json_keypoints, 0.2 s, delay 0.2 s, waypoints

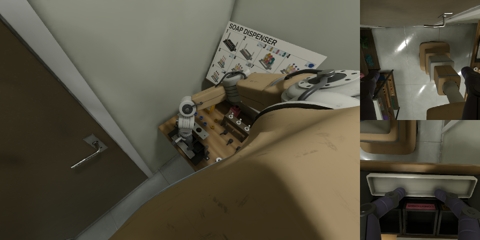R 296 -271 881, 0 1 -100, 100 0 0, 46, tips 0 -31 147, 0 31 148. L 394 229 1414, 0 0 -100, 0 -100 0, 126, tips 0 75 146, 0 -74 147. Base. Head -40 55. Camera 70 -47 1582, 44 -37 -82, -64 -77 0
{"right": {"points": [295.5, -271.9, 1000.6, 262.7, -271.2, 880.6, 328.5, -271.3, 880.6], "thumb": [0.0, -31.5, 146.7], "index": [0.0, 31.0, 147.7]}, "left": {"points": [393.9, 228.8, 1533.8, 393.6, 155.8, 1413.8, 393.7, 301.9, 1413.8], "thumb": [0.0, 74.6, 146.0], "index": [0.0, -74.0, 146.6]}, "base": [0.0, 0.0, 0.000], "head": [-0.697, 0.959]}

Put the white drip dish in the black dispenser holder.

{"right": {"points": [295.0, -281.9, 1000.6, 261.9, -281.4, 880.6, 328.2, -281.1, 880.6], "thumb": [0.0, -30.0, 145.9], "index": [0.0, 31.0, 146.7]}, "left": {"points": [393.9, 229.1, 1534.0, 393.8, 156.0, 1414.0, 393.8, 302.1, 1413.9]}, "base": [0.4, 0.0, 0.000]}
